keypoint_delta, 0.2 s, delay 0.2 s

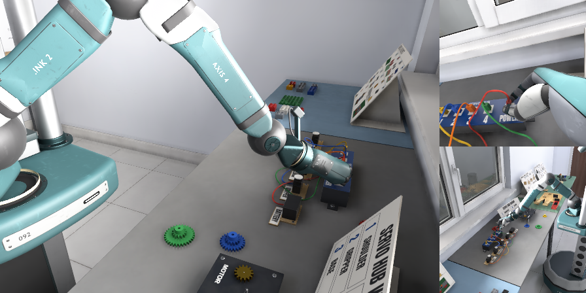R 280 379 637, 44 61 66, 77 13 -63, 0, tips 15 37 124, 16 59 126, 7 45 62. Base. Camera 452, 0 44 90, 100 -1 0

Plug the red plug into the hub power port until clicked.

R517497498485510499482515498t501511496i502488495m500500500
